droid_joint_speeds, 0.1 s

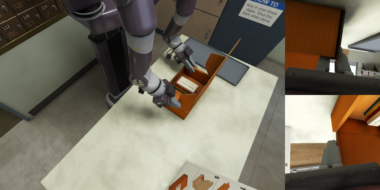R joints 8 50 35 97 -39 -43 -2, 494 -154 954, 57 35 -74, -53 85 0, 0. L joints -20 62 64 75 18 -76 8, 414 132 870, 82 3 -57, -3 100 1, 16. Torso joints 888. Base. Camera 591 -453 1519, -35 36 -86, 73 69 -1

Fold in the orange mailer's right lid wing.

[-0.61, -0.08, 0.24, 0.06, 1.27, -0.25, -0.07, 1.00, 0.00, 0.00, 0.00, 0.00, 0.00, 0.00, 0.00, 0.90, 0.000, 0.000, 0.000, 0.00]
